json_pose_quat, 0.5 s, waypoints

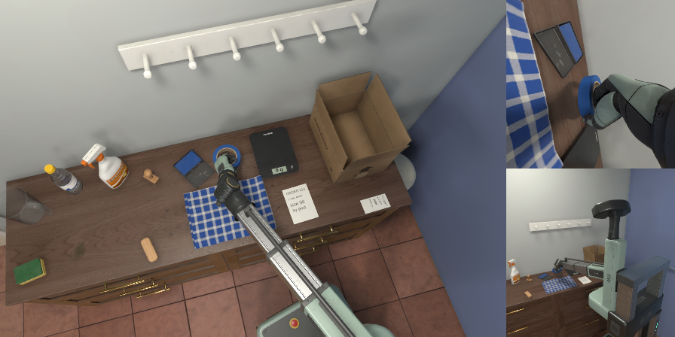R 858 21 901, 15 -60 -79, 97 24 0, 11, tips 15 34 124, 21 60 125, 5 61 126, -12 54 120. Camera 339 214 2218, 33 -18 -93, -48 -88 0
{"arm": {"position": [0.858, 0.021, 0.901], "rotation": [0.258, 0.583, 0.744, -0.200], "gripper": 0.011, "thumb": [0.015, 0.034, 0.124], "index": [0.021, 0.060, 0.125], "middle": [0.005, 0.061, 0.126], "ring": [-0.012, 0.054, 0.120]}}

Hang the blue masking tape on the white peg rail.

{"arm": {"position": [0.844, 0.009, 1.072], "rotation": [0.382, 0.727, 0.570, -0.034], "gripper": 0.000, "thumb": [0.019, 0.067, 0.109], "index": [0.020, 0.043, 0.118], "middle": [0.005, 0.046, 0.119], "ring": [-0.012, 0.054, 0.119]}}
